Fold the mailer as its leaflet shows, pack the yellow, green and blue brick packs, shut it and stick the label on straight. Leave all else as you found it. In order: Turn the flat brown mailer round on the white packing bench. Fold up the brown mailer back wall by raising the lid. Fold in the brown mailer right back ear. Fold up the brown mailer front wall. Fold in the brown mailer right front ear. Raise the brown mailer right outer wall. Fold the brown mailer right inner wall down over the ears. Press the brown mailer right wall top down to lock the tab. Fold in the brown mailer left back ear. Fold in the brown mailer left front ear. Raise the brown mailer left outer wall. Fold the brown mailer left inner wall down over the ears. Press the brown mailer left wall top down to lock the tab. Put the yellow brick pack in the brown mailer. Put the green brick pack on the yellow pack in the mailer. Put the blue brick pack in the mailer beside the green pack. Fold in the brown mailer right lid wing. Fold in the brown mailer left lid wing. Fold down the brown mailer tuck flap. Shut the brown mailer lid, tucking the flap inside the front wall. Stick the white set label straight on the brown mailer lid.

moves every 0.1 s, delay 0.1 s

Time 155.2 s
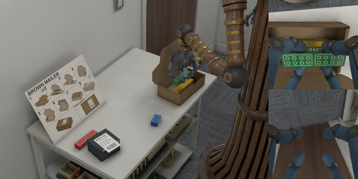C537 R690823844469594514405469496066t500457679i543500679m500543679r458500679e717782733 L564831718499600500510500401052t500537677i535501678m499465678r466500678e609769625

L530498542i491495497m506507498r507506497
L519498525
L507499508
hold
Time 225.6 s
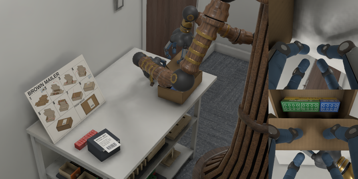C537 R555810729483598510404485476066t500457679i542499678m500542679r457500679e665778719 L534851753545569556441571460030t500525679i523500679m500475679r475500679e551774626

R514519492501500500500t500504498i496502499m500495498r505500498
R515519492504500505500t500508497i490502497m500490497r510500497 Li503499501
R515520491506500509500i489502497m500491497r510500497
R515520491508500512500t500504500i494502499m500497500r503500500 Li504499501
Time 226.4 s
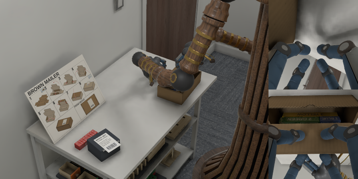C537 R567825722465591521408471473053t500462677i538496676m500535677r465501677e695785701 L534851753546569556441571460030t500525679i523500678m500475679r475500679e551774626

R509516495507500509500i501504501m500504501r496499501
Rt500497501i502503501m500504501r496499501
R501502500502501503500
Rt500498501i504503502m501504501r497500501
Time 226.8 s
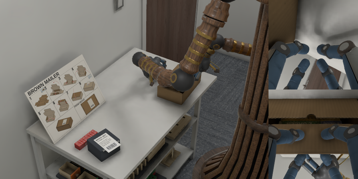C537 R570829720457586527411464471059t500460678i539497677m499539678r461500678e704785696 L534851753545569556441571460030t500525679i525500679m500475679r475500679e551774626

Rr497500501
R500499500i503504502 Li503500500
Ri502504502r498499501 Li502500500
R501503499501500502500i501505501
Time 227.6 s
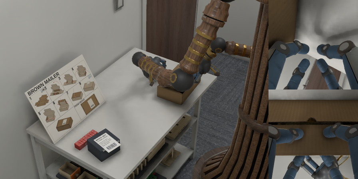C537 R571834720452583528413460470066t500458679i545500680m499543679r457500679e708784693 L534851753546569556441571460030t500525679i525500679m500475679r475500679e551774626

R510509494497500495500
R511507494495500491500i496503499m502498500r503498499
R509509495492501488500t500499500 Li499500500
R507511496492500487500t500497501i498499499m503497500 Li498500499
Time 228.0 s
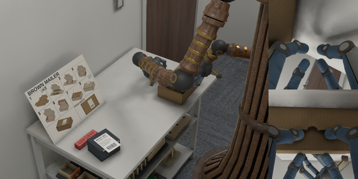C537 R574837718459588525410466471064t500461678i542504679m498545679r456501679e705784695 L534851753545569556441571460030t500525679i527500680m500475679r475500679e551774626

R506515495494500490500i498498499m503496499r504498499
R506517495496500494500t500494502i499497500m503495499r503498499
R507519494
R505519495t500491503i501496501m503494499r503497499
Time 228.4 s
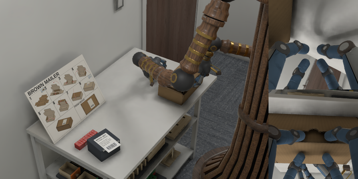C537 R575839718469593519407474473063t500463676i541506678m499545679r457501679e701785698 L534851753545569556441571460030t500525679i525500679m500475679r475500679e551774626

Rt500490504i501495501m503493499
Rt500489505i501494502m504492499
Ri502493502
R504518497t500488506i502492502
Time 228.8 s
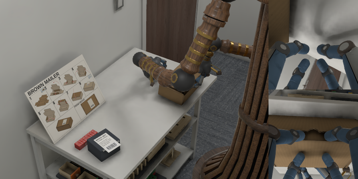C537 R576839717470594518407475473063t500462676i541505678m498545680r458500678e700785698 L534851753545569556442571460030t500525679i525500679m500475679r475500679e551774626

Rt500487506i502491502m505492498r503498500
Rt500487506i503491502m505492498
Rt500486505i503490502m505492498
Rt500486505i503490502m505493498r502499500
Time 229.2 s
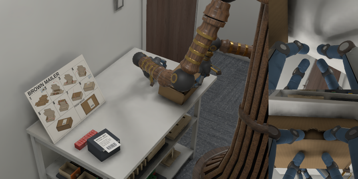C537 R576839717470594518407476474062t500461678i541503678m500542679r458499679e700785698 L534851753545569556442571460030t500525679i525500679m500475679r475500679e551774626

Rt500485505i504490502r502500500
hold
Rt500485505i506491502m500499500r502501500
Rt500485505m497504501r501502501
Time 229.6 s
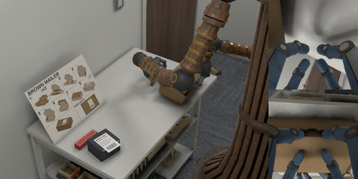C537 R576839716471594518406476474057t500460678i539500678m504536677r459497678e699785698 L534851753545569556442571460030t500525679i525500679m500475679r475500679e551774626

R502514501i507492503m496506502r501503501
R501510502500499502500t500484505r500504501
R501507502i508492503m498505501
R501505503t500485504r499504501
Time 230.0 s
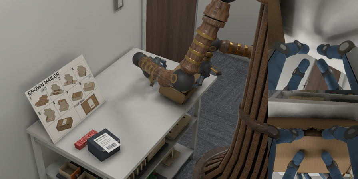C537 R576839716471594518406476474064t500458679i540498679m500541679r460499679e699785698 L534851753545569556442571460030t500525679i525500679m500475679r475500679e551774626

R500504505500498501500i509495502m500501500
R499503505499498499500i509496502r499499500
R498504505497499497500t500490503m500499500
R497505504497499497500t500492502i509499502
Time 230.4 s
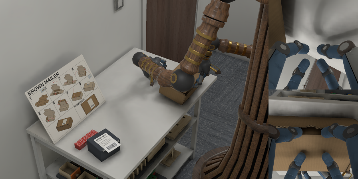C537 R575838717473595516406478474070t500454680i541494679m500543679r459501679e696785701 L534851753545569556442571460030t500525679i525500679m500475679r475500679e551774626

R497505504497499496500m500499500
R497506504497499496500t500494502i508500502
R498506504496499496500t500495501i508501502
R498506503496499496500t500495501i509502502
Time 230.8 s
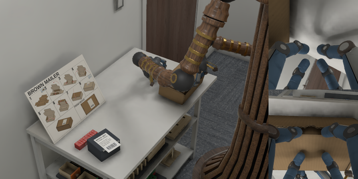C537 R573839719480597511405483475068t500455680i542495679m500542679r458500679e689784705 L534851753545569556442571460030t500525679i525500679m500475679r475500679e551774626

R497506503496500495500t500495501i509503502
R498506503496500494500t500496501i509503502
R498506502494499491500i509503502
R498506502492499489500t500496501i508502502
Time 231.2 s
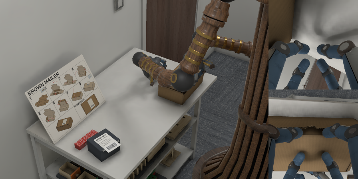C537 R571840720490599505403491476067t500456679i543499679m500542679r458500679e680783711 L534851753545569556441571460030t500525679i525500679m500475679r475500679e551774626

R500505501493499492500t500497501i506501501
Rt500499500i503501501r498502501
R502504499t500500501r496502501
Rt500501500i500499500m499502500r496503502
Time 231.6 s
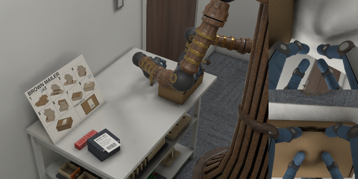C537 R571840720499600498403499476067t500455680i547501680m500541679r461498678e675781714 L534851753545569556442571460030t500525679i525500679m500475679r475500679e551774626

R502504499500500500500i499499500r495503502
Rt500501499
R501502499i497498500m500499501r498502502 L500499499
R501489499t500502499i491499499m500493500r505501501 L493491496
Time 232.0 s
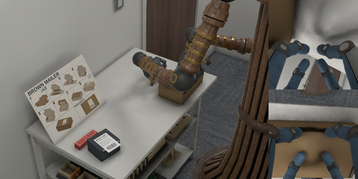C537 R571840720500600498403499476067t500455679i546501680m500542678r460499678e675781714 L534851753545569556442571460030t500525679i525500679m500475679r475500679e551774626

R501473499t500501500i486499499m500489500r510501501 L485481491
R496460506500500501500i486500499m500488500r512500500 L481477481499496499500
R490456515501501501500i493500500m500495500r506500500 L482478473498491496500
R482462526501503501500i495500500m500495500r504500500 L484482467497487494500
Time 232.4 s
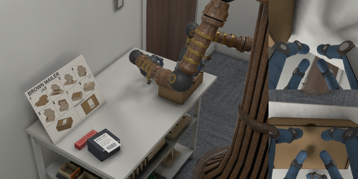C537 R570828722499600498403498476055t500457679i532500679m500531679r469500679e671780717 L527844747543569557444571457030t500525679i525500679m500475679r475500679e551772618

R476471535501504501500t500503500i497500499m500497499r503500499 L486485464496485493500
R473475540502504501500t500506498i493500497m500492497r508500497 L487487463496484493500
R472475541502504502500t500504500i498500500m500499500r500499500 L487487463496484493500e516492468
R472475540502504502500t500507500 L487486463496484493500e515491469
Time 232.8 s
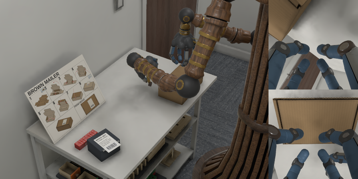C537 R558815738497600501402497481045t500461678i527500677m500526677r475500678e658774726 L520837732536569563464573442030t500525679i525500679m500475679r475500679e559769604

R473475539502504502500t500510501 L488486462496484493500e516491471
R473475540502504503500t500501499i497500499m500498499r502500499 L486486463497484493500e517492474
R473475540503504503500t500502498i492500497m500493497r507500497 L483485464497484492500e515492478
R473475540503504503500t500504500i501500500m500501500r499500500 L477484467499484492500e512493484
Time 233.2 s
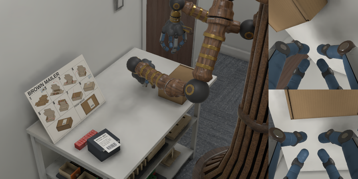C537 R545805755495600503401495487040t500467678i526500678m500526678r473500678e646765736 L514831716526569568487572432030t500525679i525500679m500475679r475500679e567766592

R473474540502504503500t500503500i499500500m500499500r501500500 L469482469500484493500
R473475540502504502500t500504499i496500498m500496498r504500498 L463481473502485493500
R473475539503504502500t500500501i503500501m500503501r498500501 L458481477503486494500
R473475539503504503500t500500501i501500501m500501501r499500501 L456481479504486495500
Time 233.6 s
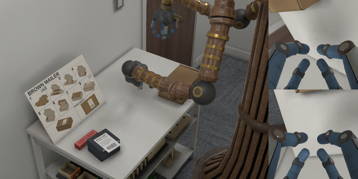C537 R533794773493600506400493493032t500471677i523500677m500523676r477500677e634752745 L499824703517566573512573432030t500525679i525500679m500475679r475500679e569764589

R473474539502504503500t500502499i498500499m500498499r502500499 L457481480504486495500
R473474539502504503500t500501500i503500501m500503501r497500501 L457480480504486495500e490499501
R473474540503504503500 L457480480504486495500e488497501
R474475540503504503500 L456480479505486495500e487497501
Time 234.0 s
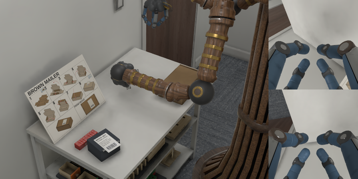C537 R520783790490599509400490499034t500472678i525500678m500525677r475500678e622736753 L479815694506560579531574441030t500525679i525500679m500475679r475500679e566763589

R475475537503504503500 L457480480505485495500
R484484524 L457481480504485495500
L457480480504486495500
R502499500 L457480479504486495500
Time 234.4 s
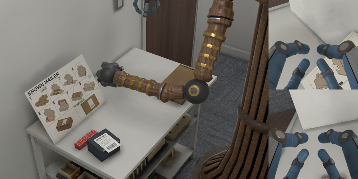C537 R510775803488599512401488503037t500472678i528500679m500528678r472500679e615722757 L459807685494555583549574454030t500525679i525500679m500475679r475500679e560761589

L457480479504485495500
L457480480504485495500
L457480481504485495500
L457480480504485495500
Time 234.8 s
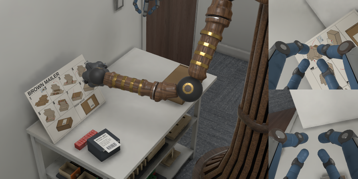C537 R510775803488598513401487503037t500472678i528500679m500528678r472500679e615723756 L439798676481551584564571471030t500525679i525500679m500475679r475500679e552757588

L457480480504485495500
L457480480504485495500
L457480480504485495500
L457480480504485495500
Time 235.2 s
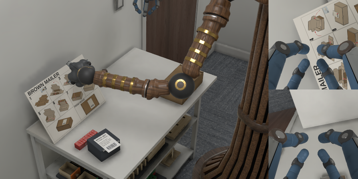C537 R510776803488598513401487503037t500472678i528500679m500528678r472500679e616723756 L419790667468548582574567490030t500525679i525500679m500475679r475500679e543752587

L459480481503486496500
L474487488502491498500
L492494496
L501498499
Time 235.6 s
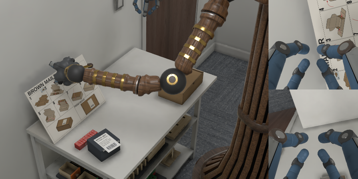C537 R510776803488598513401487503037t500472678i528500679m500528678r472500679e616723756 L404784661458547578578562505030t500525679i525500679m500475679r475500679e537747587

hold
hold
hold
hold
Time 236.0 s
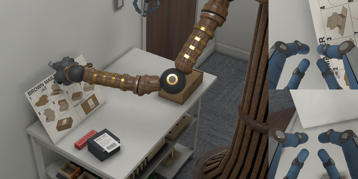C537 R510776803488598513401487503037t500472678i528500679m500528678r472500679e616723757 L404784661458547578578563505030t500525679i525500679m500475679r475500679e537748587

R502498498 L502499499
hold
hold
hold
B498499501
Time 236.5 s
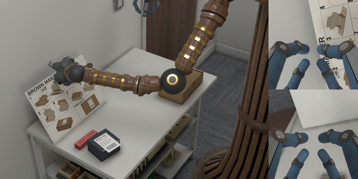C537 R510775803488598513401487503037t500472678i528500679m500528678r472500679e616723756 L404784661458547578578563505030t500525679i525500679m500475679r475500679e538748587

B492494505
B483487510
L505496497500499500500 B474479516
B466472520
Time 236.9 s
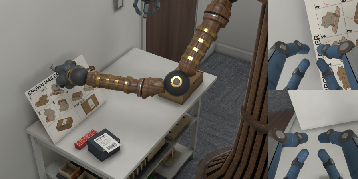C537 R513776796488598512401488500037t500472678i528500679m500528678r472500679e621724752 L411785651455547576578562507030t500525679i525500679m500475679r475500679e548748579

B459467524
L503498500 B454463528
B451460530
B450459531
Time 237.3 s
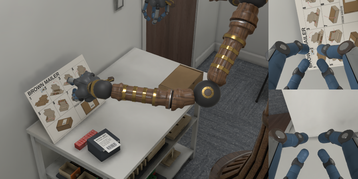C537 R526775773486598511401487492037t500472678i528500679m500528678r472500679e636724739 L437784620449547572577562514030t500525679i525500679m500475679r475500679e578748561

B450459530
B452461529
B456464527
B462469524
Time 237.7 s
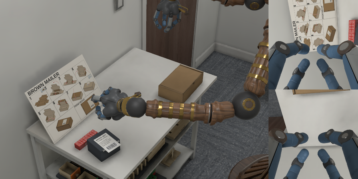C537 R542775751485598510402487483037t500472678i528500679m500528678r472500679e654723726 L466784590443547567575562521030t500525679i525500679m500475679r475500679e611748544

B469475520
B477482515
B486489509
hold
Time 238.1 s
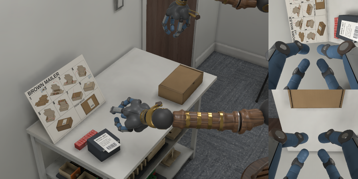C537 R550775739485598510403487479037t500472678i528500679m500528678r472500679e663722720 L482784576440547564574562524030t500525679i525500679m500475679r475500679e628748537

hold
hold
hold
hold
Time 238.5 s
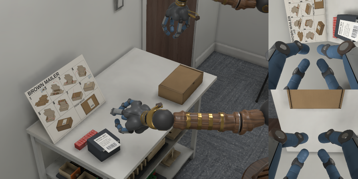C537 R548776740485598509403488479037t500472678i528500679m500528678r472500679e663723720 L480785576440547564575562524030t500525679i525500679m500475679r475500679e629748537

hold
hold
hold
hold
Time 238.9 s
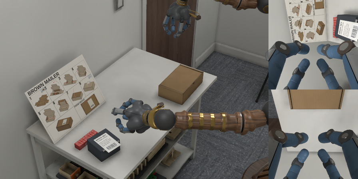C537 R550775740485598510403487479037t500472678i528500679m500528678r472500679e663723720 L482784576440547564574562524030t500525679i525500679m500475679r475500679e629748536

hold
R502499500 L502499500
R503502500e497499499 L503501500e497502501
R503507500e497504499 L503506500e496508501
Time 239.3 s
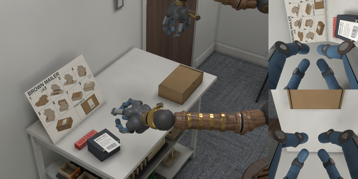C537 R549776740485598510403487479037t500472678i528500679m500528678r472500679e663724720 L481785576440547564574562524030t500525679i525500679m500475679r475500679e629748536

R503513499e497509498 L502512500e495513501
R502518499e497513498 L501518500e495517502
R501522500e497515498 L501522500e495520503
R502523500e497516498 L501523500e496521503
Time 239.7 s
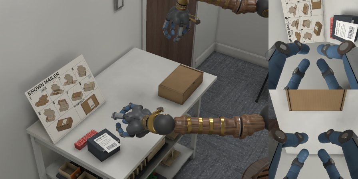C537 R550784740485598510403487479037t500472678i528500679m500528678r472500679e663731720 L481793576440547564574562524030t500525679i525500679m500475679r475500679e629756537

R502520500e497516499 L502520500e496519502
R502519500e497515499 L502518500e496519501
R503519500e497515499 L502518499e496519501
R503518499e497515498 L502518500e496519501
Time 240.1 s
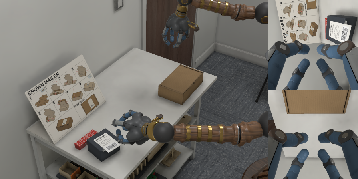C537 R550795740485598509403487479037t500472678i528500679m500528678r472500679e663740720 L481803576440547564574562524030t500525679i525500679m500475679r475500679e629765537

R502518500e497515498 L502519500e496519501
R501518500e496515499 L501518500e496519501
R502519500e497515499 L501518500e496520501
R502519500e497516499 L502519500e496519501
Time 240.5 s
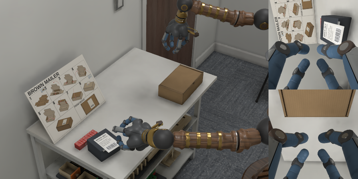C537 R550802740485598510403487479037t500472678i528500679m500528678r472500679e663749720 L481811576440547564574562524030t500525679i525500679m500475679r475500679e629773537

R502519500e497516498 L502519500e496519501
R502519499e497516498 L502519500e496519501
R502519499e497515499 L502518500e496519501
R502518500e497515499 L501517500e496519501
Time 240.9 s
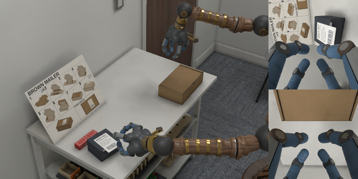C537 R550811740485598510403487479037t500472678i528500679m500528678r472500679e663758720 L481820576440547564574562524030t500525679i525500679m500475679r475500679e629782537

R502518500e497516499 L501519500e496520501
R502520499e497517499 L502520500e496521501
R502520500e497517499 L502520500e497521501
R502517500e497516499 L501516500e497519500
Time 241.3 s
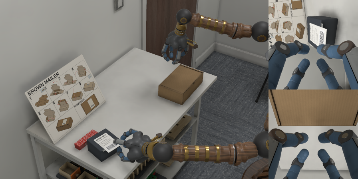C537 R550820740485598510403487479037t500472678i528500679m500528678r472500679e663767720 L481829576440547564574562524030t500525679i525500679m500475679r475500679e629791537

R502511500e496513499 L501511500e496516499
R502505500e496506499 L502505499e497509500
hold
hold
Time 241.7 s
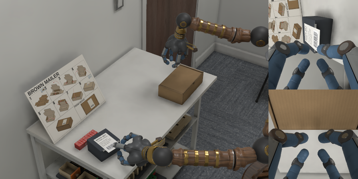C537 R550824740485598510403487479037t500472678i528500679m500528678r472500679e663772720 L481832576440547564574562524030t500525679i525500679m500475679r475500679e629796536

hold
hold
R501500500
R502499501 L501499502
